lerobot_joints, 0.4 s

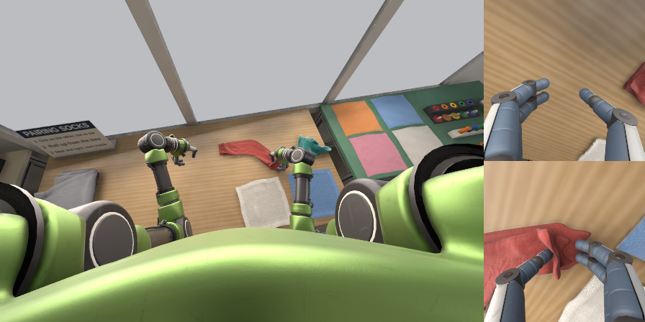R joints 13 -15 111 36 -68 124, 428 -231 820, 7 5 -100, -79 -61 -9, 34, tips 0 -26 145, 12 25 146, -12 25 147. L joints 14 -2 113 39 -98 114, 462 243 901, 0 0 -100, 45 -89 0, 45, tips 0 32 145, 12 -31 146, -12 -31 146. Torso joints 670. Base. Head -5 66. Camera 91 -5 1653, 41 -4 -91, -9 -100 0
{"right_j1.pos": 13.2, "right_j2.pos": -15.1, "right_j3.pos": 110.8, "right_j4.pos": 36.3, "right_j5.pos": -67.9, "right_j6.pos": 123.7, "right_grip.pos": 27, "right_thumb_x.pos": 0.0, "right_thumb_y.pos": -26.2, "right_thumb_z.pos": 145.2, "right_index_x.pos": 11.5, "right_index_y.pos": 24.9, "right_index_z.pos": 146.2, "right_middle_x.pos": -11.5, "right_middle_y.pos": 24.6, "right_middle_z.pos": 146.6, "left_j1.pos": 13.5, "left_j2.pos": -2.0, "left_j3.pos": 113.2, "left_j4.pos": 38.9, "left_j5.pos": -97.8, "left_j6.pos": 113.6, "left_grip.pos": 36, "left_thumb_x.pos": 0.0, "left_thumb_y.pos": 31.7, "left_thumb_z.pos": 145.1, "left_index_x.pos": 11.5, "left_index_y.pos": -30.8, "left_index_z.pos": 146.5, "left_middle_x.pos": -11.5, "left_middle_y.pos": -30.6, "left_middle_z.pos": 146.5, "t1.pos": 670.3, "forward.pos": 0.0, "left.pos": 0.0, "turn_left.pos": 0.0, "pan.pos": -5.0, "tilt.pos": 65.9}

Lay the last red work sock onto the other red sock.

{"right_j1.pos": 13.1, "right_j2.pos": -15.0, "right_j3.pos": 110.1, "right_j4.pos": 36.4, "right_j5.pos": -67.5, "right_j6.pos": 123.4, "right_grip.pos": 27, "right_thumb_x.pos": 0.0, "right_thumb_y.pos": -26.0, "right_thumb_z.pos": 145.1, "right_index_x.pos": 11.5, "right_index_y.pos": 24.8, "right_index_z.pos": 146.3, "right_middle_x.pos": -11.5, "right_middle_y.pos": 25.5, "right_middle_z.pos": 147.1, "left_j1.pos": 13.4, "left_j2.pos": -1.8, "left_j3.pos": 113.1, "left_j4.pos": 38.7, "left_j5.pos": -97.8, "left_j6.pos": 113.7, "left_grip.pos": 36, "left_thumb_x.pos": 0.0, "left_thumb_y.pos": 31.4, "left_thumb_z.pos": 145.0, "left_index_x.pos": 11.5, "left_index_y.pos": -30.6, "left_index_z.pos": 146.4, "left_middle_x.pos": -11.5, "left_middle_y.pos": -30.7, "left_middle_z.pos": 146.4, "t1.pos": 670.1, "forward.pos": 0.0, "left.pos": -0.1, "turn_left.pos": 0.0, "pan.pos": -4.9, "tilt.pos": 65.9}
